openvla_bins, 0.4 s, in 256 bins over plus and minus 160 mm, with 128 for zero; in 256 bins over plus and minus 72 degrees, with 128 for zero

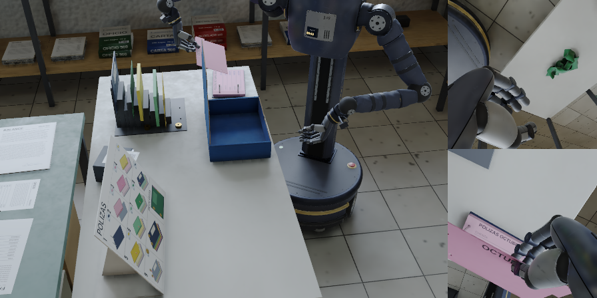R -118 -441 2292, 89 44 12, -42 72 55, 0, tips 16 41 124, 24 53 125, 4 52 125, -13 51 121, -28 61 108. L 322 -56 2171, -97 12 21, -22 -78 -59, 24, tips 15 -28 124, 21 -66 125, 4 -66 125, -12 -67 122, -28 -69 109. Base. Camera 2046, -2 -78 -62

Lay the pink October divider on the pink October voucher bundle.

174 135 158 128 149 110 0 128 128 128 128 128 128 128 128 128 128 128 128 128 128 128 128 128 128 128 128 128 64 128 128 128 128 128 128 128 128 128 128 128 128 128 128 128 128 128 128
